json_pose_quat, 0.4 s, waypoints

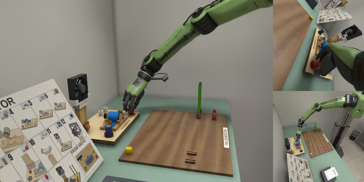R 170 -741 52, 3 -33 -94, 100 6 1, 32, tips 15 23 124, 24 70 126, 6 71 126, -10 41 66. Base. Camera 1007 -65 428, -76 -59 -27, -60 80 -3
{"arm": {"position": [0.170, -0.741, 0.052], "rotation": [0.126, 0.676, 0.717, -0.115], "gripper": 0.032, "thumb": [0.015, 0.023, 0.124], "index": [0.024, 0.070, 0.126], "middle": [0.006, 0.071, 0.126], "ring": [-0.010, 0.041, 0.066]}, "base": [0.000, 0.000, 0.000]}

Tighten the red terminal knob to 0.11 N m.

{"arm": {"position": [0.168, -0.741, 0.052], "rotation": [0.213, 0.550, 0.794, -0.147], "thumb": [0.015, 0.024, 0.124], "ring": [-0.010, 0.041, 0.065]}}
